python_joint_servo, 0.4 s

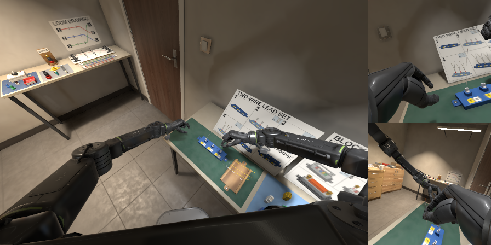R joints 40 75 -76 99 -15 41 96, 403 -235 157, -12 62 -77, 64 64 42, 0, tips 12 35 105, 14 46 106, 6 37 61, -8 34 54, -18 33 49. L joints 54 16 -90 54 -6 26 93, 562 -76 94, -7 -68 -73, -65 58 -48, 8, tips 13 -24 105, 13 -54 105, 5 -37 62, -8 -34 55, -18 -33 50. Torso joints 830. Base. Camera 130 -10 695, 63 -7 -77, -11 -99 0
right.servo_j([0.691, 1.309, -1.329, 1.721, -0.266, 0.709, 1.669])
right.gripper.move(0.000)
right.move_thumb(0.012, 0.035, 0.105)
right.move_index(0.014, 0.046, 0.106)
right.move_middle(0.006, 0.037, 0.061)
right.move_ring(-0.008, 0.034, 0.054)
right.move_little(-0.018, 0.033, 0.049)
left.servo_j([0.948, 0.272, -1.563, 0.941, -0.103, 0.448, 1.616])
left.gripper.move(0.008)
left.move_thumb(0.013, -0.024, 0.105)
left.move_index(0.013, -0.054, 0.105)
left.move_middle(0.005, -0.037, 0.062)
left.move_ring(-0.008, -0.034, 0.055)
left.move_little(-0.018, -0.033, 0.050)
torso.move(0.830)
base.move(0.000, 0.000, 0.000)

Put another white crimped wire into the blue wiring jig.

right.servo_j([0.815, 1.200, -1.395, 1.558, -0.319, 0.675, 2.043])
right.move_thumb(0.013, 0.037, 0.104)
right.move_index(0.014, 0.043, 0.105)
right.move_ring(-0.008, 0.034, 0.055)
left.servo_j([0.948, 0.273, -1.563, 0.942, -0.103, 0.448, 1.615])
left.gripper.move(0.009)
left.move_middle(0.005, -0.036, 0.061)
